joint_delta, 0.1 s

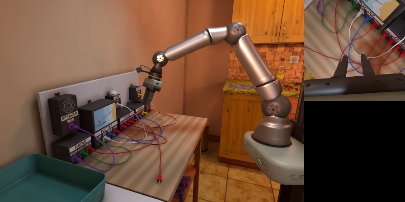R joints 39 28 38 92 -7 48 -30, 627 -66 195, 32 16 -93, 46 -89 0, 31. Torso joints 502. Base. Camera 569 856 454, 3 -96 -26, -100 -3 -1

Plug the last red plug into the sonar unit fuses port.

R491517552519486497442500
